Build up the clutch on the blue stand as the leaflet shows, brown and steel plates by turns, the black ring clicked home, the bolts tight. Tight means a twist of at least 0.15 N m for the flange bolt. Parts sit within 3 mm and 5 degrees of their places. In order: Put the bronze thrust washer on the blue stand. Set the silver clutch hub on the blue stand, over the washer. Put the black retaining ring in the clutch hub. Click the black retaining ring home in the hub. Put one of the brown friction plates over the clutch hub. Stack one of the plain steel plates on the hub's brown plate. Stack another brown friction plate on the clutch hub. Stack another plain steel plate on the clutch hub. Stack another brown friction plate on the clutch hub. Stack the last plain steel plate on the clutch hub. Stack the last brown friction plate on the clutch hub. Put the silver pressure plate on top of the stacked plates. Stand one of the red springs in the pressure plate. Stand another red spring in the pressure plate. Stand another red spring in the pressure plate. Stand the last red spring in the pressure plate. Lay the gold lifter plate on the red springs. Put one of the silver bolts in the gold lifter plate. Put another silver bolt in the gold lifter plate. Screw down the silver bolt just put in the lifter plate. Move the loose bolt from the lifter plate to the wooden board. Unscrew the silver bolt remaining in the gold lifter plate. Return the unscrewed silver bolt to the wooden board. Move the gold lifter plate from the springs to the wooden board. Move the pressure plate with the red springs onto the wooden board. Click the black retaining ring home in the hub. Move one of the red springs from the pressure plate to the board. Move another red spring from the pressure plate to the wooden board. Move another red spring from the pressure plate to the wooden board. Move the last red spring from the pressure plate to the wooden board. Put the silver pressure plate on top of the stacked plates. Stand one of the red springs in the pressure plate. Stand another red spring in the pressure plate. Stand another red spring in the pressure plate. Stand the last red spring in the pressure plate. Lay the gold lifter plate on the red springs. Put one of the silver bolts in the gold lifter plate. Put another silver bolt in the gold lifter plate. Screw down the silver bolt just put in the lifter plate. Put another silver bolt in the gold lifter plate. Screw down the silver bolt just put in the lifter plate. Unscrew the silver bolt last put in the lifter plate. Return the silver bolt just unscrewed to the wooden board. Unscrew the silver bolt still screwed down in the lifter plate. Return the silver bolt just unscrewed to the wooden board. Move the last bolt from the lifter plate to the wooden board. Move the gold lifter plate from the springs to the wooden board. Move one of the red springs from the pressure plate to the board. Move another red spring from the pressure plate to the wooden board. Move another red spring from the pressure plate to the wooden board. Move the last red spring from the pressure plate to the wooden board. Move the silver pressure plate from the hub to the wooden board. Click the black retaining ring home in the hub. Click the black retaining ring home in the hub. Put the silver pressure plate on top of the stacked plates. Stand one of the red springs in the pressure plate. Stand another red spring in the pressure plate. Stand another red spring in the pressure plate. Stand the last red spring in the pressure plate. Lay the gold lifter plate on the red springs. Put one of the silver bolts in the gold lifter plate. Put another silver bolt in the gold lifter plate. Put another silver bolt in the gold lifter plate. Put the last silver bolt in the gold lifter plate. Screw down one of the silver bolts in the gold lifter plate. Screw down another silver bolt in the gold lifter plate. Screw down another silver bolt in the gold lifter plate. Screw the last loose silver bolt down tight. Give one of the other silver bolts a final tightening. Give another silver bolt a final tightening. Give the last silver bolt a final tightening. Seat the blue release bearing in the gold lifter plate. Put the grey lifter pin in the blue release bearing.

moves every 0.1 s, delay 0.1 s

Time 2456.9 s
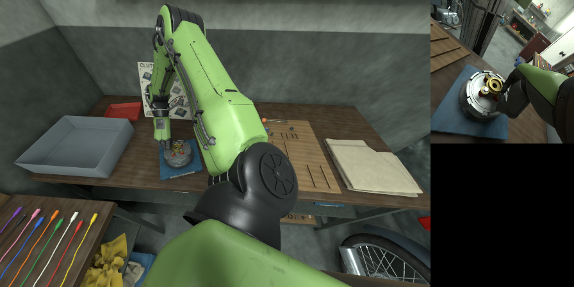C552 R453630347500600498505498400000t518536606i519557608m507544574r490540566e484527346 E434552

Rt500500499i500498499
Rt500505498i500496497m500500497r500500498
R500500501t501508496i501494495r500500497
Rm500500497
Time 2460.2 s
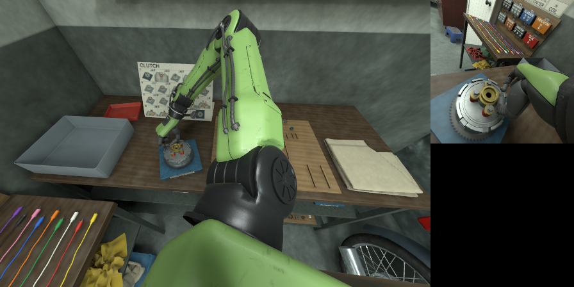C552 R453630348500599487417492444006t518532606i519561608m507545564r490542556e517531354 E434552

Rm499500506
Rm499500505r500500504
Rm500499504
R500499500501499500500i500499500m500500502r500500502
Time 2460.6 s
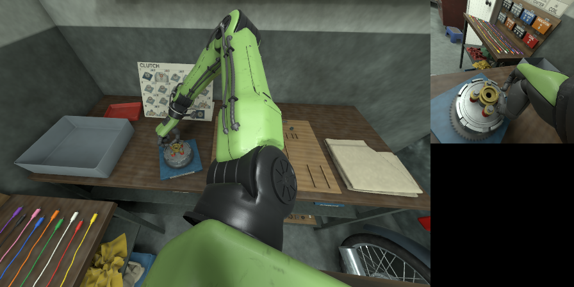C552 R453630348500599487417492444005t518533606i518562608m506544572r490540564e517531353 E434552

R500499499503493501500
R500500499505486502500
R500500499506483501500
R499500499506483501500
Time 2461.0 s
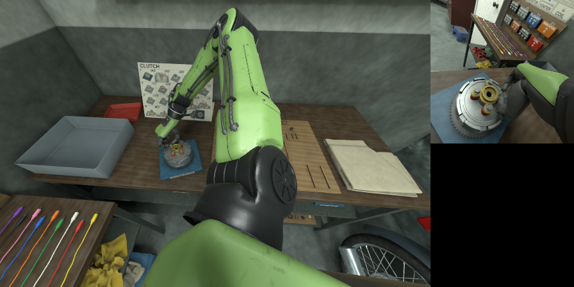C552 R453630348500600491424494436005t518533606i518561608m506544574r490540566e514530353 E434552

R500500498505483501500
R500500498504483500500
R500500499503484500500
R499500500503484500500
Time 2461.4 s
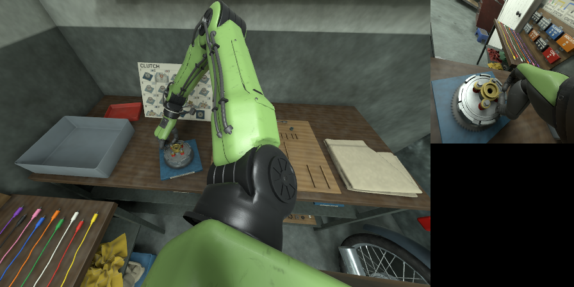C552 R453630347500600499443499418005t518533606i518561608m506544574r490540566e506527352 E434552

R500500499502483500500
R500500499501483500500
R500499499500483499500
R500500499500483499500
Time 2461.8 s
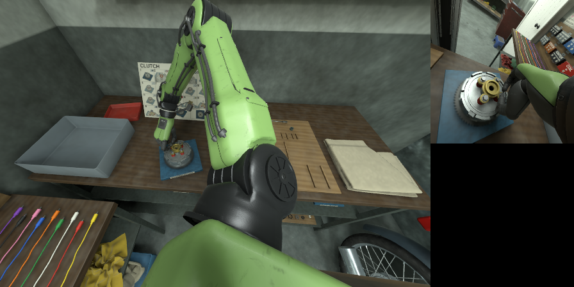C552 R453630347499600502465502406005t518533606i518561608m506544574r490540566e498526350 E434552

R499500500499483500500
R500500500499483500500
R500500499498483499500
R501500499497484499500
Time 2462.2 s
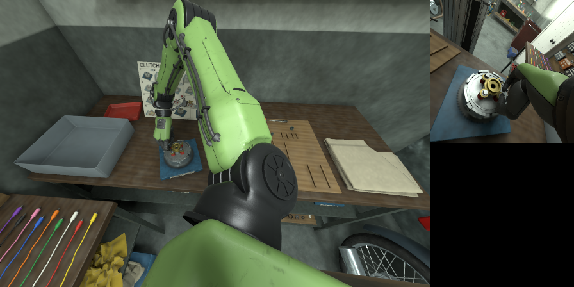C552 R453630347499600501490501400005t518533606i518561608m506544574r490540566e489526347 E434552

R500500499498490500500
hold
hold
Rt500504500i500496500
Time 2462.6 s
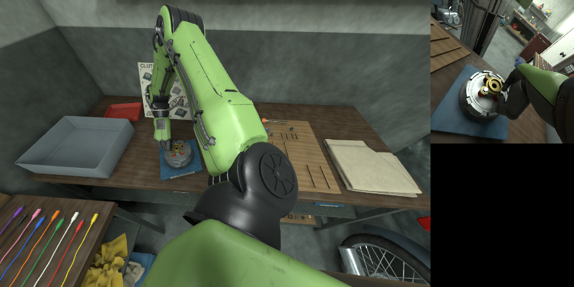C552 R453630347500600499506499400005t518533606i518561608m506544574r490540566e484527346 E434552

Ri500495500
Rt500504500i500495500
Rt500498500i501495500
R500500500i501495500
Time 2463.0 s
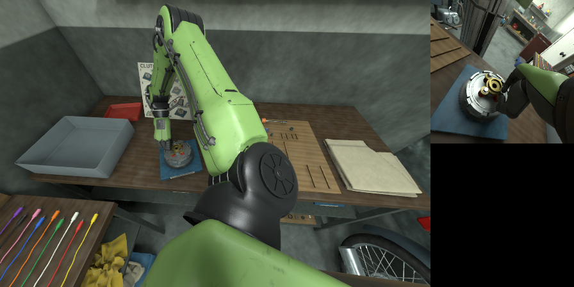C552 R453630347500600499506499400000t518535607i518557608m506544574r490540566e484527346 E434552

Ri500499499
Rt500502499i500498498r500500499
Rt501506497i501495496m500500497r500500497
Rt501508496i502493496
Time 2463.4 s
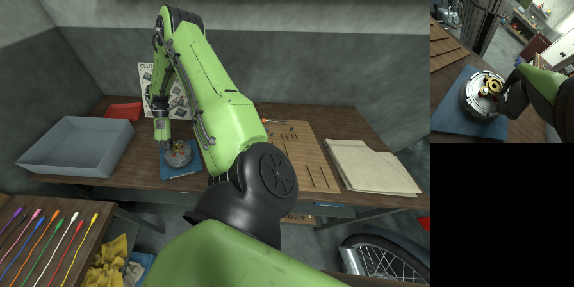C552 R453630347500600499506499400001t518534606i519556608m506544574r490540566e484527346 E434552

Rm500500497r500500497
Rt500508497i501492496m500500497r500500497
Rm500500497
R501500500500501500500m500500497r500500497
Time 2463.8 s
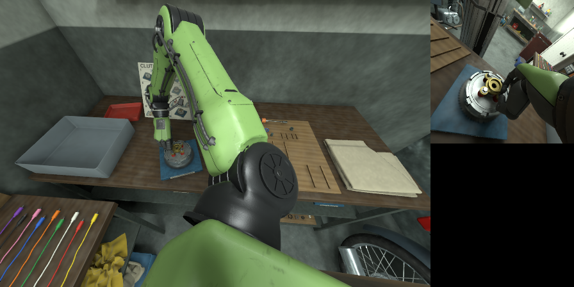C552 R453630347500600499506499400000t518535606i520555608m506544570r490540562e484527346 E434552

R500500500501507500500t501507496m500500497r500500497
R500501500502514500500
R500501501502517500500m500500497r500501497
R500500501501517500500
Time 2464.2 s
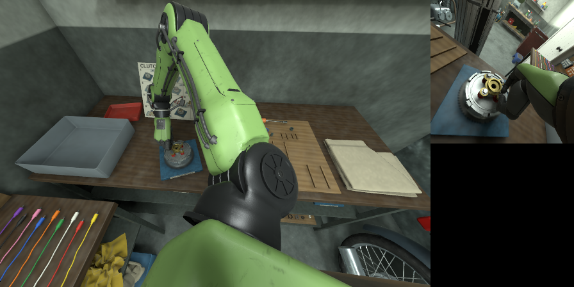C552 R453630347500600501495501400000t518535606i519556608m506544566r490540559e488526347 E434552

R500500501501517501500m500500497
R500500501500517501500m500501498r500501499
R500500501500516500500
R500500501499516500500
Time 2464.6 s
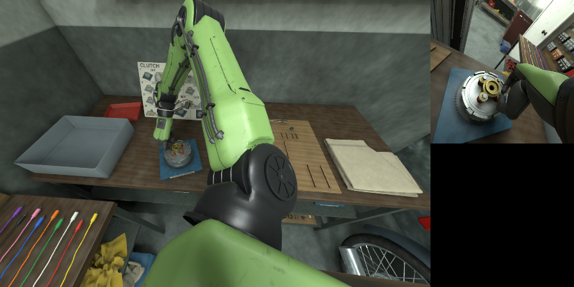C552 R453630347500600502470502405000t518535606i519555608m506544563r490541556e496525349 E434552

R500500501498517500500r500501500
R500500501498517500500
R500500502497517500500
R500500502496517500500
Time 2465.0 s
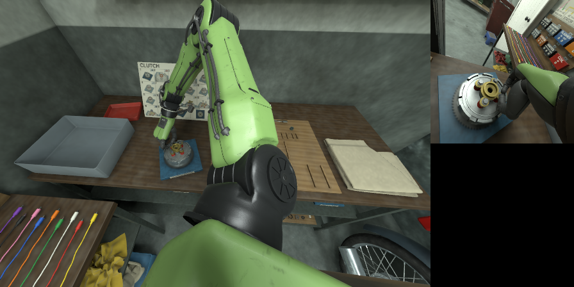C552 R453630347500600499447500415000t518535606i519556608m506545563r490543556e504526351 E434552

R500500502496516500500
R500500501495516499500
R500500501494516499500
R501501502494515499500t500506497i501493496
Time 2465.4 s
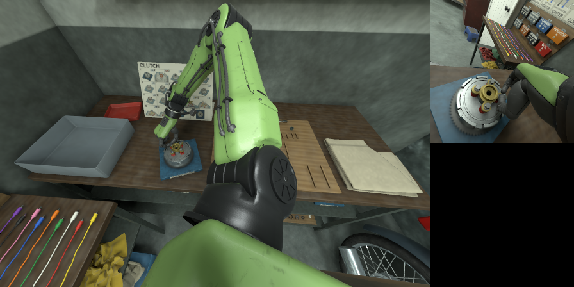C552 R453630348500600493428495431000t518535606i519556608m506545563r490543556e512529353 E434552

R501501501497510499500t500502499i500498499
Rt500499500i500501500
Rt500497500i500502500
Rt500496500i500504499
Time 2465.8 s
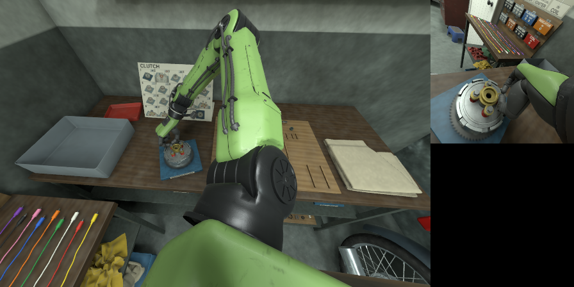C552 R453630348500599488418493443000t518535606i518556609m506545563r490543556e516531354 E434552

Rt500498500
Ri499504500m500499503r500499502
Rm500500506r500499505
Rm500500506r500497506
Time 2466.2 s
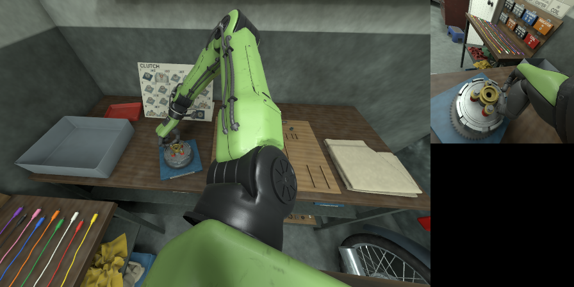C552 R453630348500599488418493443005t518533606i518560608m506545563r490543556e516531353 E434552

Rm500500506r500498506
Rm500500502r500499505
Rt500500501m500500502
Rm500500502
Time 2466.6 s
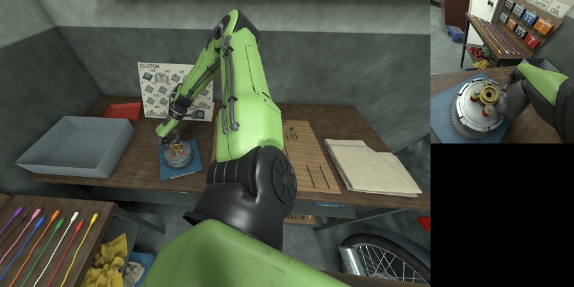C552 R453630348500599488418493443005t518533606i518562608m506544570r490540564e516531353 E434552

R499499500500499500500r500500501
R499499499502493501500m500500502
R499500499505486502500m500500502
R500500499506484501500
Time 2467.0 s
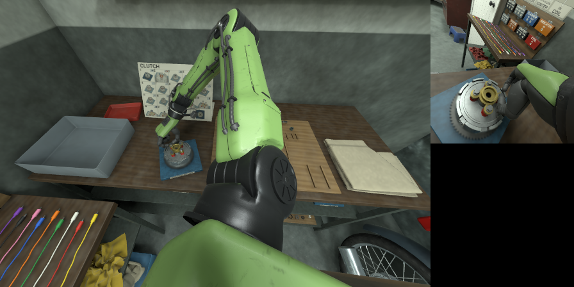C552 R453630348500599489421493439005t518533607i518562608m506544572r490540566e515531353 E434552

R500500499505484501500
R500500499505483501500m500500501
R500500499505483500500
R500500499504484500500
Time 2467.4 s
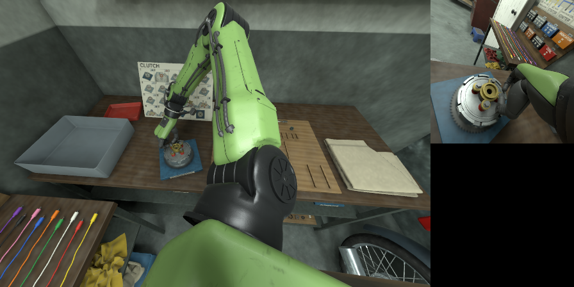C552 R453630348499600497439497421005t518533607i518562608m506544574r490540566e508528352 E434552

R500500499503484500500
R500499499502483499500
R500499499502483499500
R500500499501484500500
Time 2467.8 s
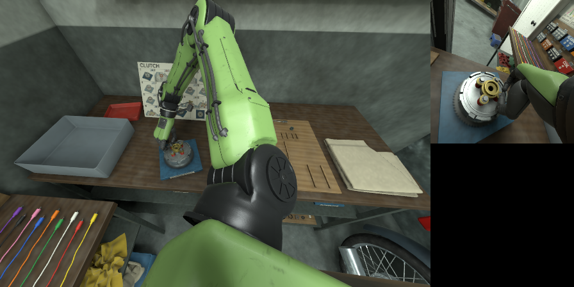C552 R453630347500600501460501408005t518533607i518562608m506544574r490540566e499526350 E434552

R500500499500484500500
R501500499499483499500
R500500500499483499500
R500500500498484500500
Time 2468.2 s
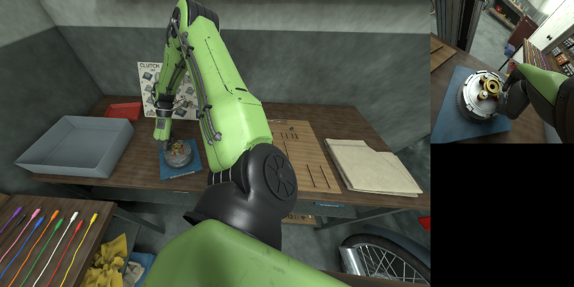C552 R453630347500600501485501401005t518533607i518562608m506544574r490540566e491525348 E434552

R500500499498485500500
R500500500498490500500
R500500500
hold
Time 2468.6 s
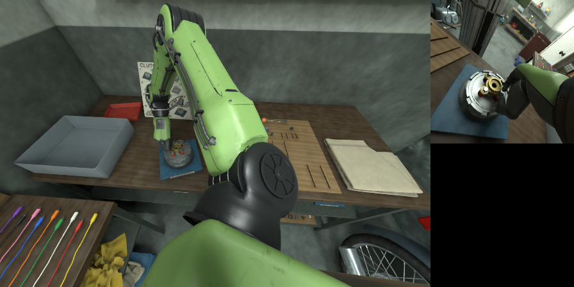C552 R453630347500600499505499400005t518533607i518562608m506544574r490540566e484527346 E434552

Rt500504500i501495500
Ri501494500
hold
Rt499500500i501494500
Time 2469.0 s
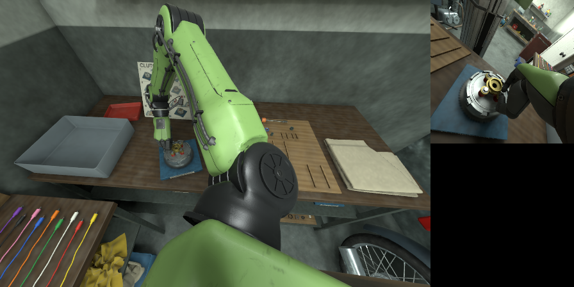C552 R453630347500600498506498400001t518535607i518558609m506544574r490540566e484527346 E434552

Rt499497499i500497499
Rt500500498i500497498m500500499
Rt501503497i501496496m500500497r500500498
Rt501504498i501496497r500500497
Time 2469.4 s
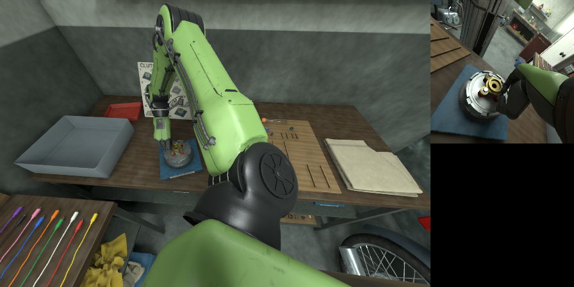C552 R453630347500600498506498400000t517534606i519555609m506544574r490540566e484527346 E434552

R500500501500501500500t501505498i501493496m500500497
R500499500501505500500t500506498m500500497r500500497
R500499500502509500500i502492496m500500497r500500497
R500500501502511500500t501507497i502491495m500500497
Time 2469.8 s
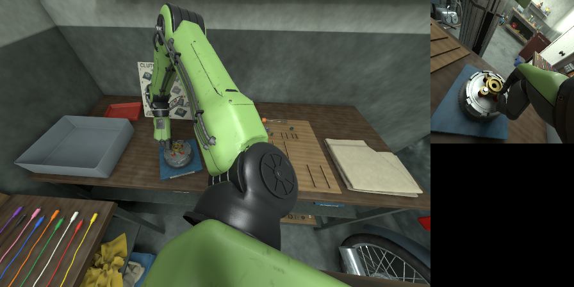C552 R453630347500600499503499400000t518535606i519556608m507544570r490540563e485527346 E434552

R500500501502512500500t501508497m500500497r500500497
R500500500501512500500m500500497
R500500501501512500500m500500497r500501497
R500500501501511500500
